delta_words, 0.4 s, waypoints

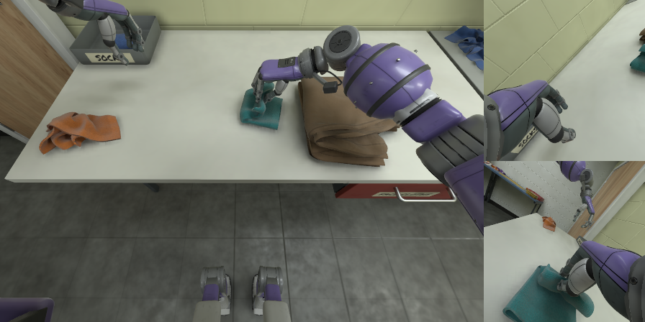R 54 393 413, -32 95 6, -93 -33 17, 3, tips 14 33 125, 21 51 126, 2 51 128, -13 48 122. L -281 291 467, 0 100 0, -35 0 -94, 43, tips 15 -18 125, 21 -76 126, 4 -75 126, -12 -76 122. Base. Head 0 62. Camera 1252, 0 88 47, 100 0 0

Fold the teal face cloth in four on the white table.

R right 17 down 19 near 3 tipleft 3 close 3t506544477i496473486m504484491r500499500 L right 0 open 1t500501500i500500500m500500500r500500500 B500500500
